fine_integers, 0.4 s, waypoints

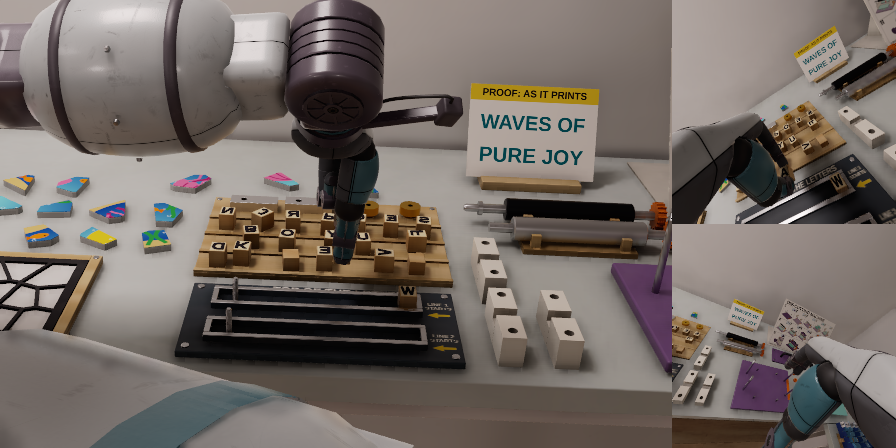R 774 -385 313, 0 0 -100, 100 0 0, 119, tips 21 -14 152, 30 130 154, 6 130 155. L 808 13 72, 1 0 -100, -91 -41 -1, 6, tips 22 -41 153, 24 -78 154, 9 -56 79. Camera 26 -273 502, 84 32 -45, 37 -93 5
77387,-38508,31327,22206,22212,0,11900,2127,-1355,15192,2995,12956,15361,573,13024,15452,80802,1342,7168,-26393,16998,-146,573,2156,-4050,15271,2350,-7774,15409,907,-5553,7891

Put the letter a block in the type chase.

77397,-38514,31269,22210,22213,13,11900,2125,-1353,15192,2996,12954,15362,572,13023,15453,79561,-4003,6330,-26427,16956,-137,0,2256,-5041,14990,2565,-6795,15123,908,-5586,7862
